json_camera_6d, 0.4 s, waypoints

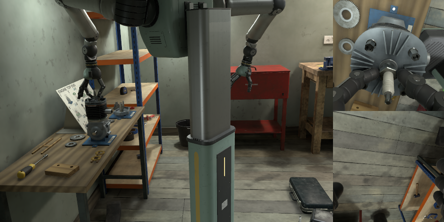R 439 -137 1870, -18 90 39, -97 -11 -21, 117, tips 0 -68 145, 23 67 147, 0 67 147, -23 67 147. L -378 -86 1630, 5 96 28, 100 -5 -1, 22, tips 0 20 145, 23 -78 145, 0 -19 146, -23 -79 144. Base. Camera 596, -5 -96 -27
{"right": {"position": [0.439, -0.137, 1.870], "rotation": [0.149, 0.419, -0.896, -0.971, -0.106, -0.212], "gripper": 0.117, "thumb": [0.000, -0.068, 0.145], "index": [0.023, 0.067, 0.147], "middle": [0.000, 0.067, 0.147], "ring": [-0.023, 0.067, 0.147]}, "left": {"position": [-0.378, -0.086, 1.630], "rotation": [-0.004, -0.279, 0.960, 0.999, -0.049, -0.010], "gripper": 0.022, "thumb": [0.000, 0.020, 0.145], "index": [0.023, -0.078, 0.145], "middle": [0.000, -0.019, 0.146], "ring": [-0.023, -0.079, 0.144]}, "base": [0.000, 0.000, 0.000]}

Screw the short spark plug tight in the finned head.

{"right": {"position": [0.438, -0.137, 1.870], "rotation": [0.150, 0.419, -0.895, -0.972, -0.106, -0.212], "gripper": 0.118, "thumb": [0.000, -0.069, 0.145], "index": [0.023, 0.066, 0.147], "middle": [0.000, 0.067, 0.147], "ring": [-0.023, 0.066, 0.147]}, "left": {"position": [-0.379, -0.086, 1.629], "rotation": [-0.818, -0.120, 0.563, 0.574, -0.249, 0.780], "gripper": 0.031, "thumb": [0.000, 0.026, 0.145], "index": [0.023, -0.101, 0.130], "middle": [0.000, -0.023, 0.146], "ring": [-0.023, -0.101, 0.131]}, "base": [0.000, 0.000, 0.000]}
